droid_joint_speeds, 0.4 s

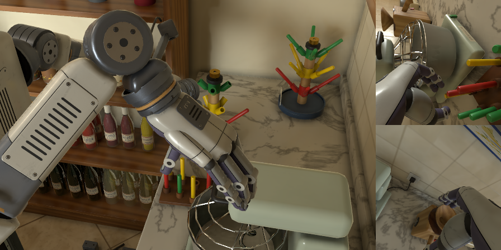R joints 103 22 -64 82 -115 102 -128, 619 -87 555, 0 0 -100, 100 0 0, 96, tips 15 -12 123, 21 106 124, 4 106 125, -13 107 122, -28 104 102. L joints -2 58 -7 112 71 -45 -71, 517 339 161, 59 18 -78, -26 96 2, 36, tips 15 -22 125, 24 -72 126, 6 -72 126, -10 -40 66, -21 -39 60. Torso joints 878. Base. Camera 740 -461 969, -28 72 -63, 93 36 -1

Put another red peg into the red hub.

[0.00, 0.00, 0.00, 0.00, 0.00, 0.00, 0.00, 0.00, 0.000, 0.000, 0.000, 0.000, 0.000, 0.000, 0.000, 0.000, 0.000, 0.000, 0.000, 0.000, 0.000, 0.000, 0.000, -0.04, -0.01, 0.00, 0.00, 0.12, 0.07, -0.17, 0.63, 0.000, 0.000, 0.000, 0.000, 0.000, 0.000, 0.000, 0.000, 0.000, 0.000, 0.000, 0.000, 0.000, 0.000, 0.000, 0.000, 0.000, 0.000, 0.000]
